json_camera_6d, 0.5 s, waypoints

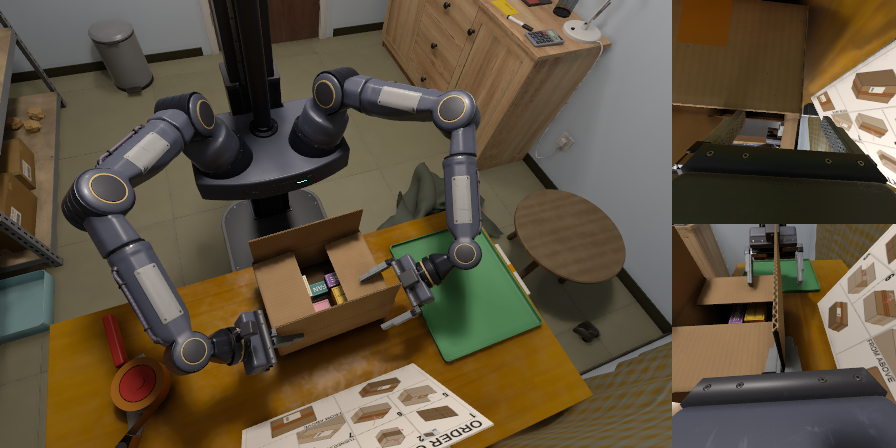R -84 236 765, 78 4 62, 37 78 -51, 3. L 92 177 826, -84 50 21, 37 81 -46, 110. Base. Camera 918, 7 -52 -85
{"right": {"position": [-0.084, 0.236, 0.765], "rotation": [0.502, -0.629, -0.594, 0.365, 0.776, -0.514], "gripper": 0.003}, "left": {"position": [0.092, 0.177, 0.826], "rotation": [0.397, 0.311, 0.863, 0.368, 0.808, -0.461], "gripper": 0.110}, "base": [0.000, 0.000, 0.000]}

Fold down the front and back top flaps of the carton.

{"right": {"position": [-0.088, 0.234, 0.770], "rotation": [0.393, -0.832, -0.390, 0.362, 0.531, -0.766], "gripper": 0.000}, "left": {"position": [0.093, 0.178, 0.828], "rotation": [0.405, 0.313, 0.859, 0.368, 0.804, -0.467], "gripper": 0.110}, "base": [0.000, 0.000, 0.000]}
